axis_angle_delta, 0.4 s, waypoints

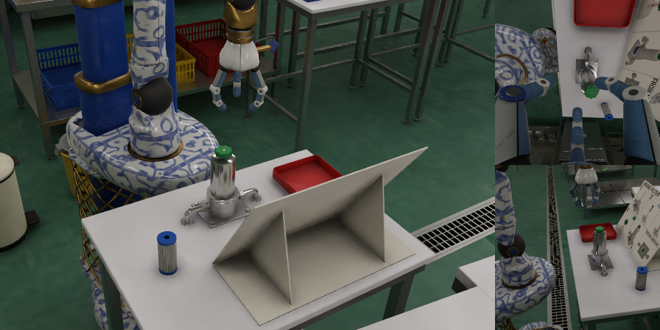R 398 -16 267, -1 1 -100, 73 -68 -1, 66, tips 0 -46 147, 34 19 147, -34 19 147. Camera 1206 -857 887, -56 61 -56, 72 69 4

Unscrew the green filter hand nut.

position: 1.9 -3.8 -1.3; rotation: -0.01 0.00 -1.00 50.7; gripper: 4.7; thumb: 0.0 0.9 0.0; index: -0.2 -0.2 0.0; middle: 0.2 -0.2 0.0
